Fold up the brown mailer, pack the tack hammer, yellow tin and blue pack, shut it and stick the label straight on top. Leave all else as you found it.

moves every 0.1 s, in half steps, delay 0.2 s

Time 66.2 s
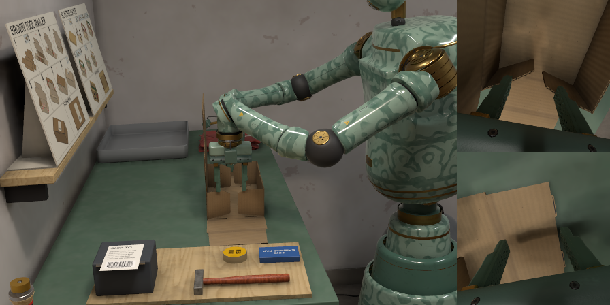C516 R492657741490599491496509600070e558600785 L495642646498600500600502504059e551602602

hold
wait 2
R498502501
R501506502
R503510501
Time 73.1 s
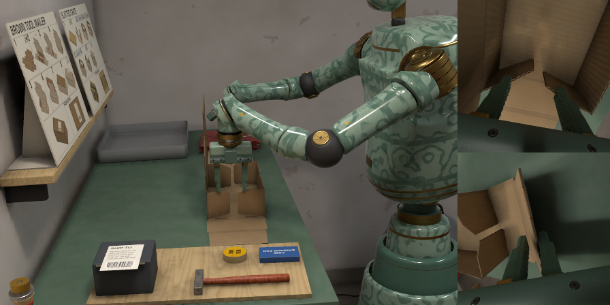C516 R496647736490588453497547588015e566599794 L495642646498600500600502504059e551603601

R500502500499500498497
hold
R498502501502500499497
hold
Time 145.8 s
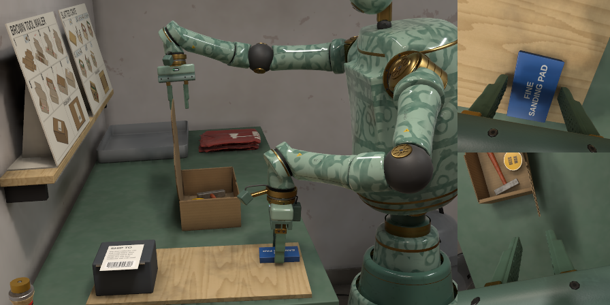C516 R457599713504598479400502493034e521567743 L521657575493600500501500600066e580593529

L502500499
L503500501500500500497
hold
L500498500500500500497
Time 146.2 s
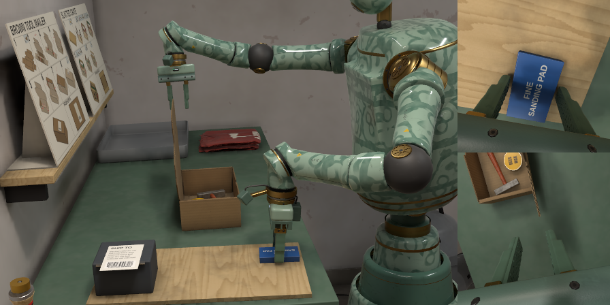C516 R457599712504598479400502493034e521567743 L521658575493600500501500600060e580593529

hold
L500498500500500500497
hold
L500500500500500500497
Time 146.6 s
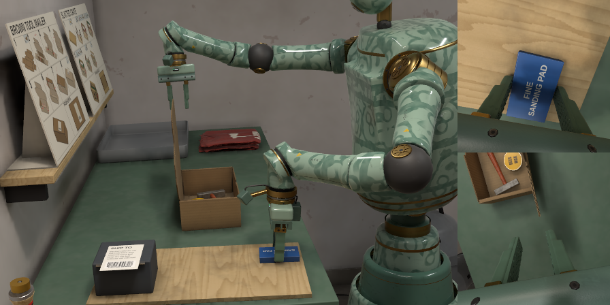C516 R457599713504598479400502493034e521567743 L521657575493600500501500600055e580593529

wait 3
L501470506
L501440513
L494422525500498500500
L484416538
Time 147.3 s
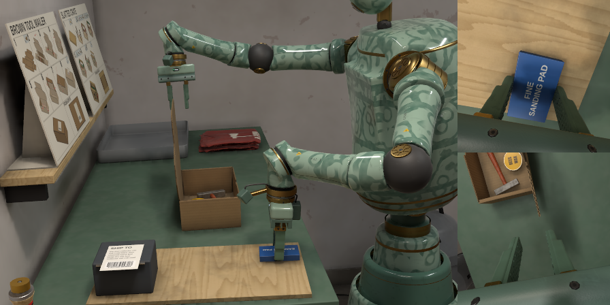C516 R457599712504598479400502493034e521567743 L520653576493600500501500600054e579591529

L467432556500498500500
L452452570500498500500
L443470578500496500500
L438480581
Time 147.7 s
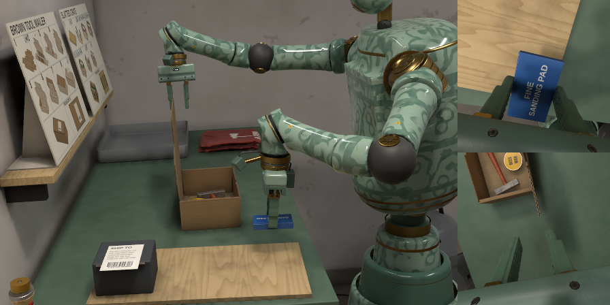C516 R457599712504598480400502493034e521567743 L515638586493600500499500600054e566589534

L439486580500496500500
L441490579e430508572
L439492580501498502500
L439496580501496502500
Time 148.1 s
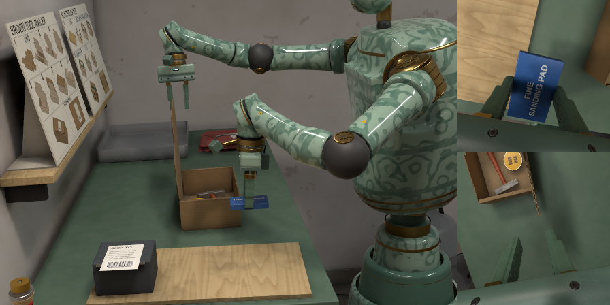C516 R457599713504598480400502493034e521567743 L502633604494600499496501600054e548590550

L442500581
L445504582501498502500
L447508581
L446510583501498502500e472508598
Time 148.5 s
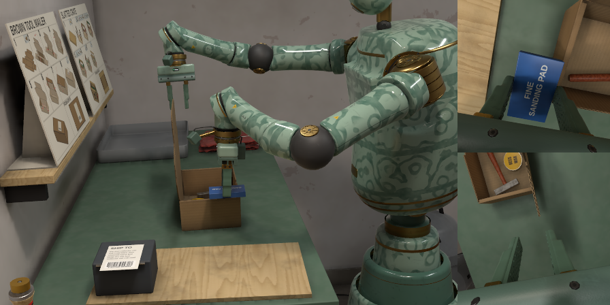C516 R457599713504598480400502493034e521567743 L489633622494600499494501600054e535590568

L446512583
L452512577501498502500
L470508547
hold
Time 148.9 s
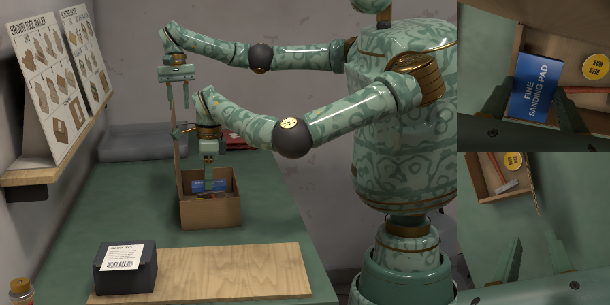C516 R457599713504598479400502493034e521567743 L477635639494600498493501600054e530589591

hold
hold
hold
hold
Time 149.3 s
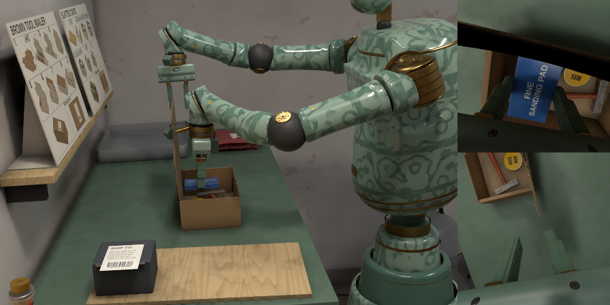C516 R457599712504598479400502493034e521567743 L474636643493600499492501600054e529589593

L500528500
L500558500
L500568500
L502566499
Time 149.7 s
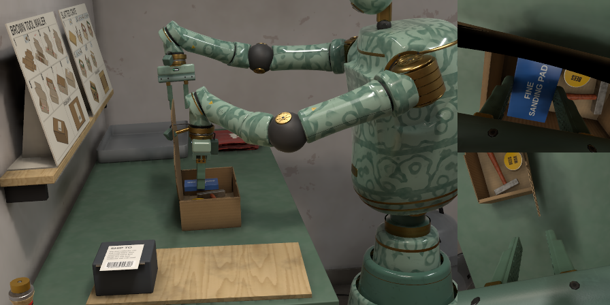C516 R457599713504598479400502493034e521567743 L474640643493600499493501600054e530592594

L502562499
L500554500
L501542502
L503528501
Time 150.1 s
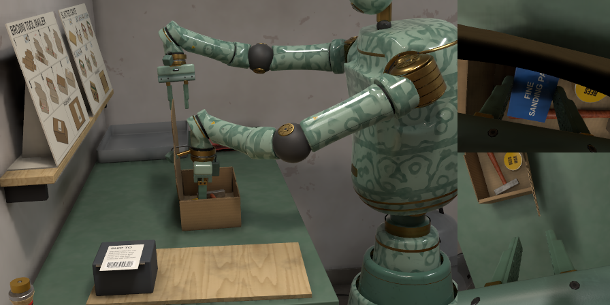C516 R457599713504598479400502493034e521567743 L474655643493600499493501600054e533598596

L502514499
hold
hold
hold
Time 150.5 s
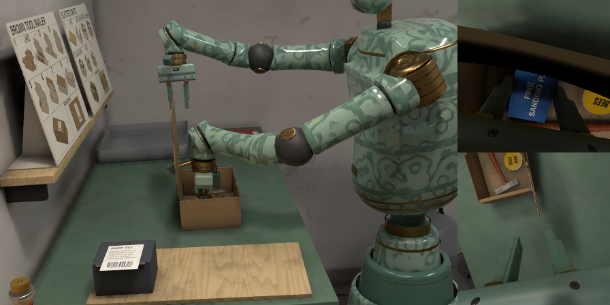C516 R457599713503598479400502493034e521567743 L474659643493600499493501600054e533599597

L500500500
hold
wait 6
L500498500500500500490
L500498500500500500490
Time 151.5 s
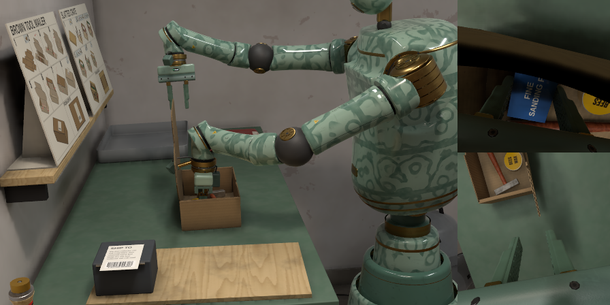C516 R457599713504598479400502493034e521567743 L474659643493600499493500600054e533599597

L500498500500500500510
L502500499
L502502499
L502490499
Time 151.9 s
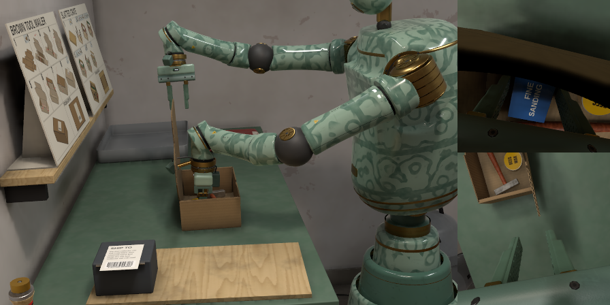C516 R457599713504598479400502493034e521567743 L474659643493600499493500600063e533599597

L502468499
L502438499
L502412499500500500497
L502402496503504501500
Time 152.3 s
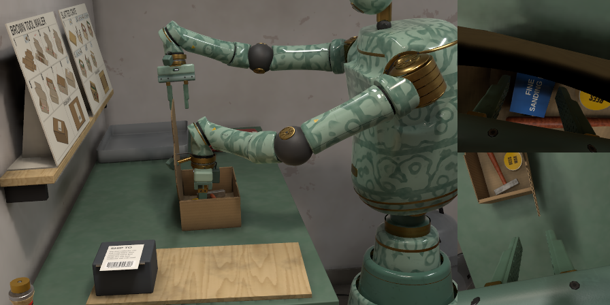C516 R457599713504598479400502493034e521567743 L474653643493600499493501600063e532597595

L508408490503514501495
L513430483503524501500
L514456477506532501496
L515472474507536503500
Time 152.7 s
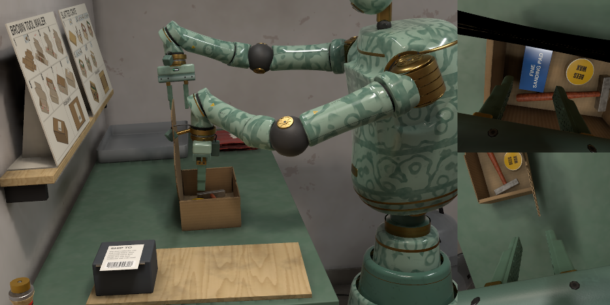C516 R457599713504598479400502493034e521567743 L476634641492600502502498600055e530590589

L516478473507536503495
L517482475507536503500
L517482475507534503496
L515482474507534503500
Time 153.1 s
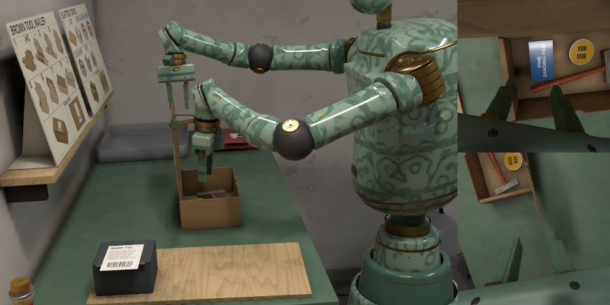C516 R457599713504598479400502493034e521567743 L479629636490599510530494595046e532591579

L512480474508536505497
L511478472508536505500
L510476470509534506497
L504474469511534507500
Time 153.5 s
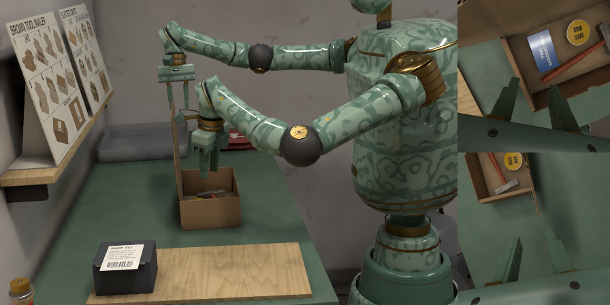C516 R457599713504598479400502493034e521567743 L481624630491598518554490583039e536592571

L502472468513532509500
L496470467515530509500
L492468465516530511500e514510482
L487466464516530511500
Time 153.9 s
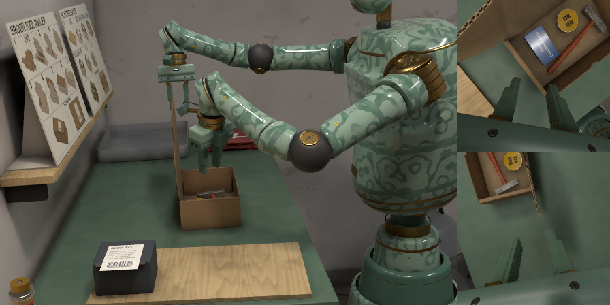C516 R457599713504598479400502493034e521567743 L481618623490595530574486566036e539593564

L486464462519528512500
L486464462519528512500
L486464462519528512500
L484464463519528512500
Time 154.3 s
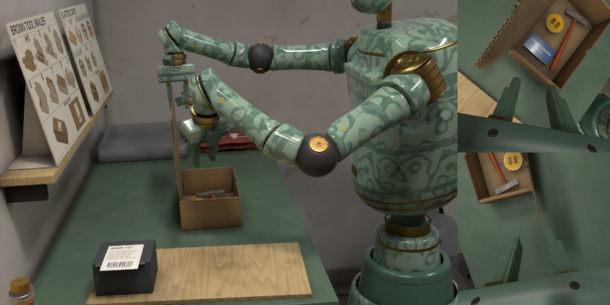C516 R457599713504598479400502493034e521567743 L478611614491589546588486546036e542594560

L482466464520528513500
L475474468521526515500
L468484471521524515500
L460496473522522517500
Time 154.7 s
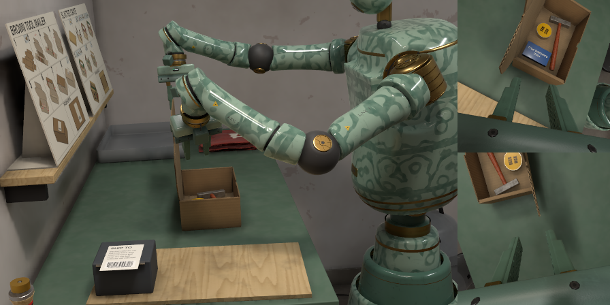C516 R457599713504598479400502493034e521567743 L474604607494579561596489524036e541592560

L452506476525520517500
L464508484517514513500
L485506495507506507500
hold
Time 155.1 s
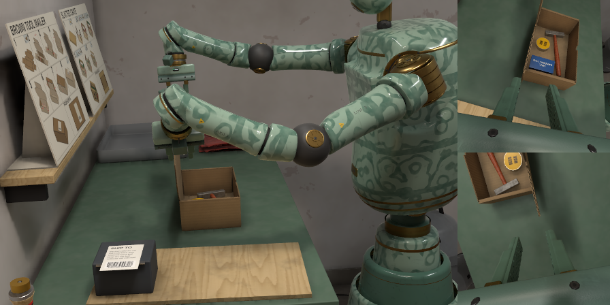C516 R457599713504598479400502493034e521567743 L465604602496568573600496509036e537589564

hold
R500500493 L499502503499500498494
R494510464497498499500 L489516521
R490522435494498499494 L484530538
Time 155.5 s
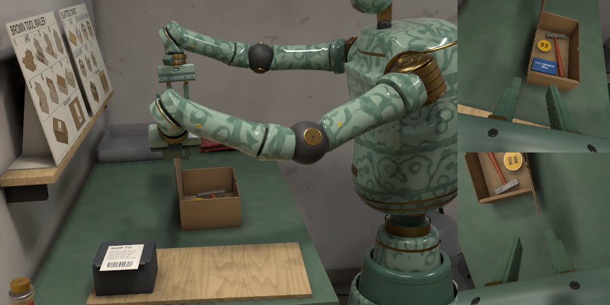C516 R457599712504598479400502493034e521567742 L464605602496567574600498508034e536588566

R492532434494498499500 L485534540500500500494
R495538451497498499494 L493530535
R500540469 L498526532500500500494
R503538479498500501494 L500524531
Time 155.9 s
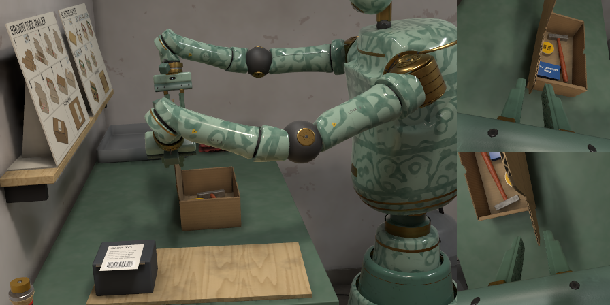C516 R455606699505597476400503492023e519570734 L461612610496567574600497507024e534590572

R503524489 L500514519500500500496
R502508496500500500497 L501504506
hold
R503498501501500502495 L502498499500500500496
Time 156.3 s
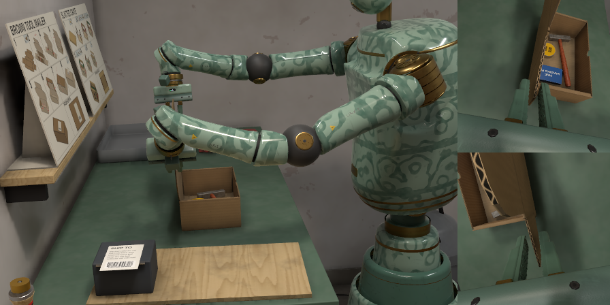C516 R455611697505597476400503491014e519573733 L461615614497567574600497507014e534592574

hold
R501500502500500500497 L501498502500500500497
hold
R500498500500500500497 L502500499500500500497
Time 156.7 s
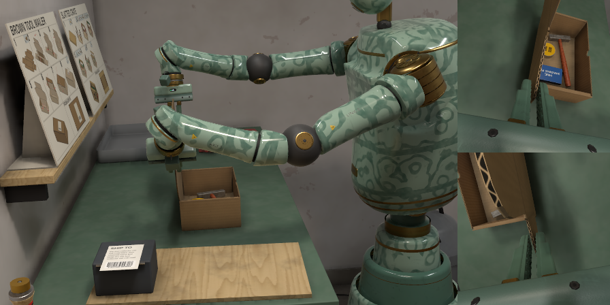C516 R456611697505597476400503491002e519573733 L461615614497567574600497507003e534592574

hold
hold
R506498501500516500504 L508500502498484501500
R510498501500530500500 L517500504498470501500e541566472
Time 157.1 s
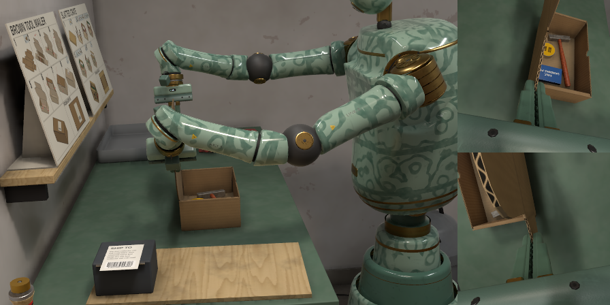C516 R455611697505597476400503491002e519573733 L461615614497567574600497507002e534592574

R515498498499536503500 L522500505499464503504
R513498499499536503500 L520500506499464503500
R513498499500536500500 L520500506498466501500
R512498497500536500500 L520500506500466500500
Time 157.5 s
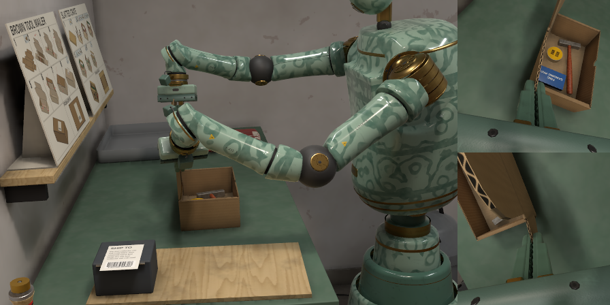C516 R457611697498597476401501513002e521576739 L464615615479567571596499529002e541603569

R512498497500536500500 L518500510498466501500
R512498497498538501500 L517500513498464501500
R511498495498538501500 L517500513500464500500
R510498494498536501500 L517500513499466503500
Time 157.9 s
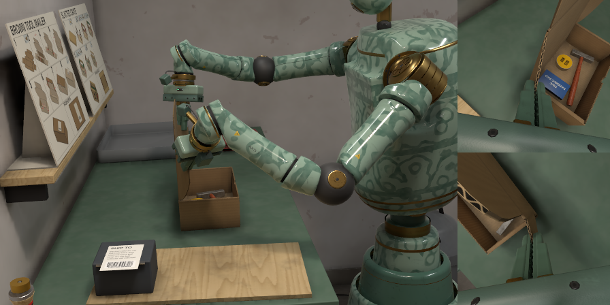C516 R460611696491597478408500539002e523577745 L468615616461567563585500553002e550612565

R510498494500534500500 L517500513499468503500e522526510
R511498495500536500500 L516500514501466502500e519526516
R513500494498536501500 L516500514499466503500e516524518
R513500494498536504500 L514502515500466504500
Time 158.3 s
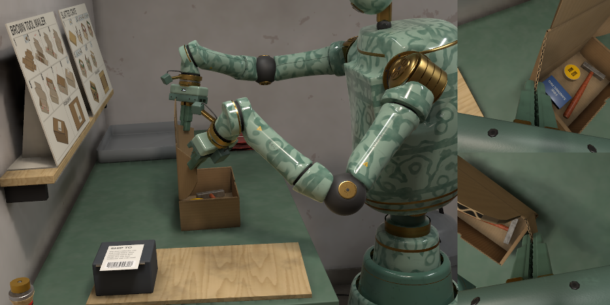C516 R462612695483597482425499566002e525577749 L472615619442566548564501577002e558619566

R513500494498536504500 L515502517500468504500
R512500493498536504500 L513502518500466504500
R510500494498536504500 L511502517500466504500
R509500492498536504500 L511502517500466504500
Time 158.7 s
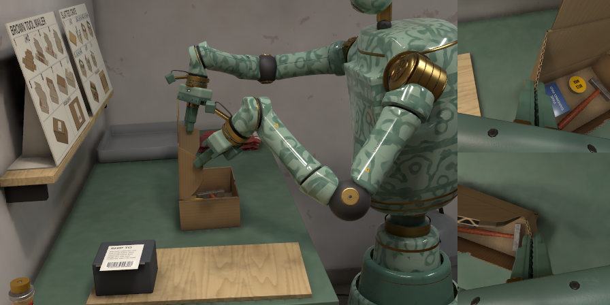C516 R465612693475596486445498584002e526577752 L475616622429564531541502591002e561625572

R511500491496536505500 L511504517501466506500
R512500493496534505500 L511504517503468508500
R514500492495534508500 L512506519503468508500
R514502492495534508500 L511506517504468510500
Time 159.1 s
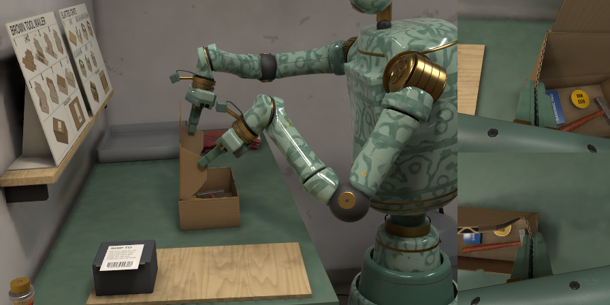C516 R467612691468594492469498595002e526576752 L477616626421560512516502599002e563630583

R514502492494534509500 L511508517504468510500
R515502493493532511500 L512508516504470510500
R521508496496522519500 L518514510501480521500
R528514499496508528500 L524522504499494529500
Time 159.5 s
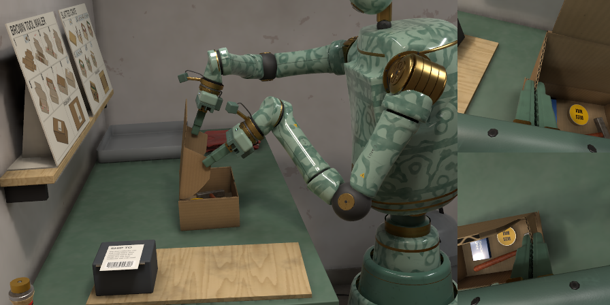C516 R469613690460591498495500600002e526575753 L479618630415553493491499600002e566633593

R532518502497502533500 L526526500497500533500e540510435
R533520503498500534500 L524528501497500533500e536504440
R530524503498500534500 L522532501497500533500e534502448
R528526504498500534500 L521532499495502534500
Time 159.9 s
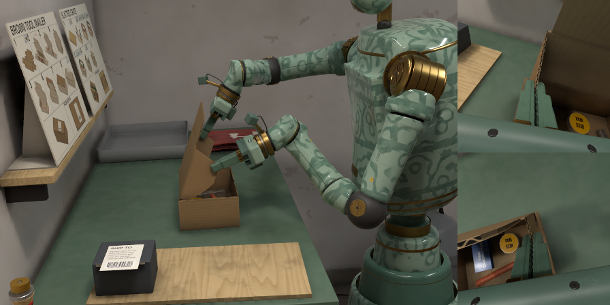C516 R476617690438579498498502600002e531582759 L484623631405530490488497599002e575635582

R525526503498498534500 L518534498495502534500
R524526501498498532500 L516532499496502531500
R515516502500500519500 L512520500497500518500
L504508500
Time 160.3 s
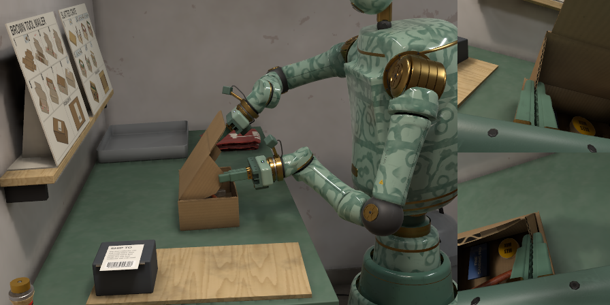C516 R481623690420560496496502600002e537591764 L488630631400504491491497600002e581636574

R500498500500500500500
hold
hold
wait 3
R499496498
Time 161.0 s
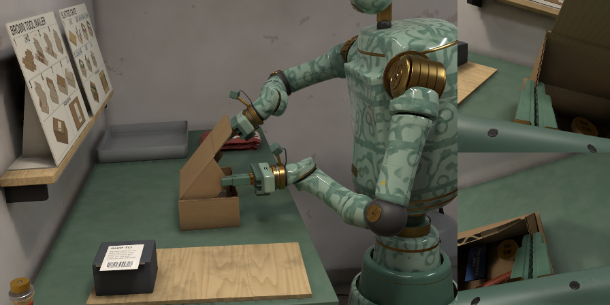C516 R482624690418557496496502600002e538592764 L488630631400501491491497600002e581636574

hold
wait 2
R502498499500500500514
hold
hold
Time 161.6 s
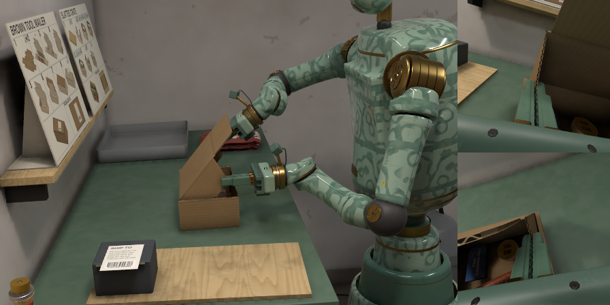C516 R482624690418558496496502600004e538592764 L488630631400502491491497600002e581636574

hold
R515490502500500500504
R540474503
R549462510502496499504
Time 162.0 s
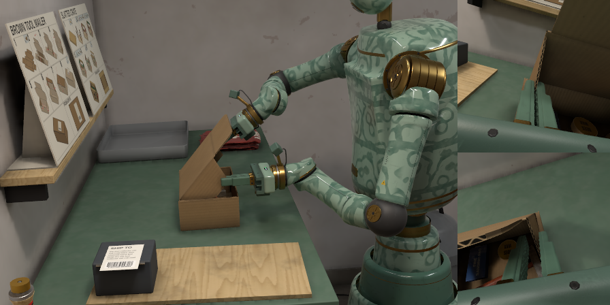C516 R483623690418558496496502600020e538592764 L488630631400501491491497600002e581636574

R543462520508490497500
R528468530515482493504
R514474538518476491500
R505478542521474492503
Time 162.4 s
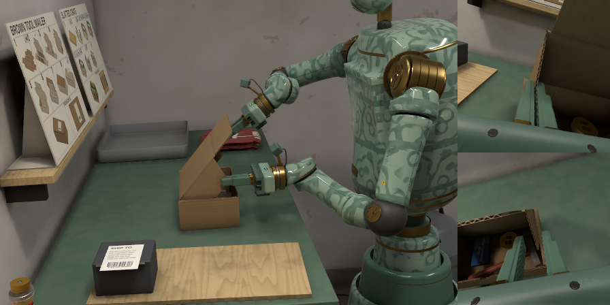C516 R492615694420560493488497599028e541588770 L488630631400501491491497600002e581636574

R500478542522474491500
R498476539521472489504
R495474534520472490500
R491472527521472492503
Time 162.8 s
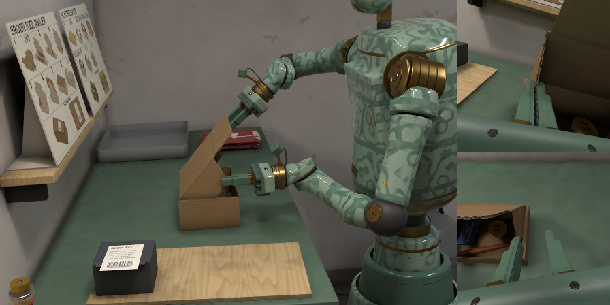C516 R492610703427567487468483593035e549578780 L488630631400501491491497600002e581636574

R486470518522474491500
R479464511522474491503
R472460504521472492500
R470460497521472492503
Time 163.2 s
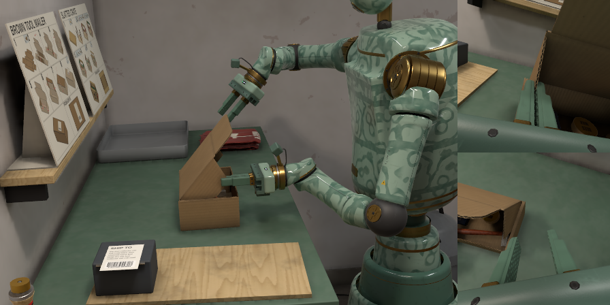C516 R489603707435574484448472581041e551571783 L488630631400501491491498600002e581636574

R468456494521472492500
R468458494521474492503
R468460494521474492500
R468462487522474491504
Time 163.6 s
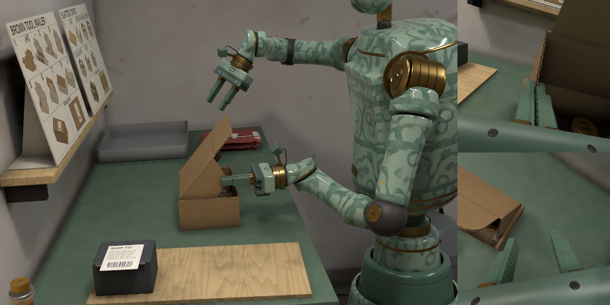C516 R482594707444581483431465563047e545566778 L488630631400501491491498600002e581636574

R472468475522474491500
R480478456521472492503
R485490439521472492500
R491500421521474492504
